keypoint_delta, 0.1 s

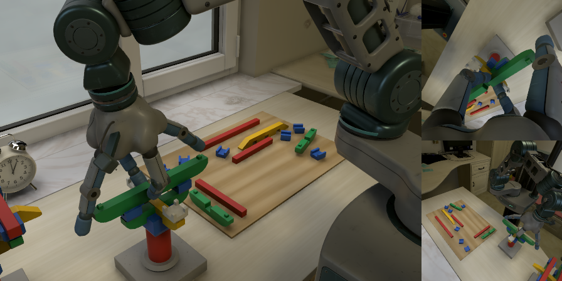R -97 372 495, 15 98 15, -69 0 73, 12, tips 0 -15 157, 112 0 147, 0 16 158, -111 0 148. Base. Camera 568, 0 51 86, 100 -1 0

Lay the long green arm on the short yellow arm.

R500505500491500509508500491t500504498i500500500m500493497r500500500 B500500500
